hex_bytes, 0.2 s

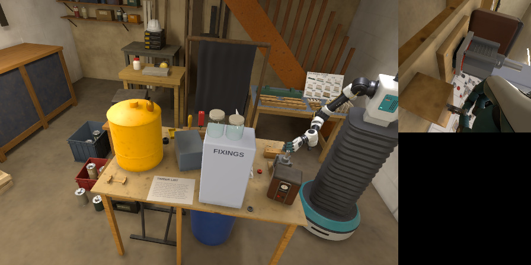R 633 950 1204, -85 42 32, -35 0 -94, 0, tips 18 37 107, 19 52 108, 7 43 74, -10 40 66, -21 39 60. Base. Camera 1038, 3 57 82, 100 -5 0

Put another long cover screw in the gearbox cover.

7347FE7A1800800800FFF7FF8287E68077D67DF8017F77D88018007E88067FF7D9800800800
